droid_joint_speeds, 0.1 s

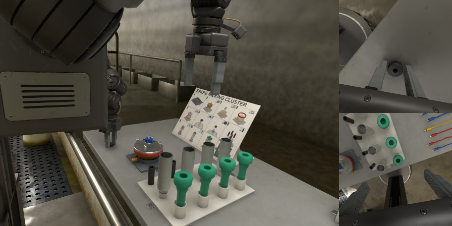R joints 141 13 -119 130 -46 29 -154, 373 -102 380, 0 0 -100, 0 -100 0, 110. L joints 69 69 -122 126 -48 -35 84, 256 408 8, 0 0 -100, 79 62 0, 35. Torso joints 821. Base. Camera 63 -543 460, 44 85 -29, 89 -44 7

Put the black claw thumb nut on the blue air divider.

[-0.01, 0.00, -0.01, -0.01, 0.00, 0.00, -0.01, 0.00, 0.00, 0.00, 0.00, -0.01, 0.00, 0.01, 0.00, 0.85, 0.000, 0.000, 0.000, 0.00]
